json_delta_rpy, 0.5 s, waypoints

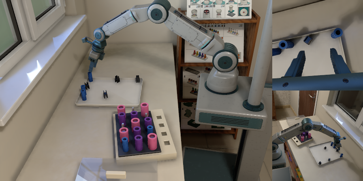R 780 -53 134, 37 1 -93, 2 -100 -1, 50. Base. Camera 152 1232 841, 24 -81 -53, -97 -25 -5

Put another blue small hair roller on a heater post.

{"arm": {"position": {"x": 48.7, "y": -58.1, "z": -36.1}, "rotation": {"roll": 0.2, "pitch": -3.5, "yaw": -11.3}}}
